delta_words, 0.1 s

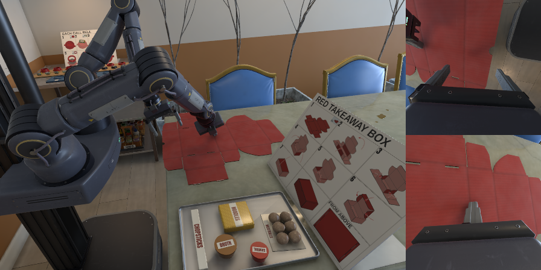R 24 551 908, 22 81 54, 93 -35 14, 0. L -182 518 912, 32 95 4, -94 32 -14, 110. Base. Camera 571, -3 52 85, 100 5 0

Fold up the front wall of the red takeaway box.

R left 12 up 5 away 8 tipaway 0 L left 2 down 8 away 1 tipright 1 B500500500
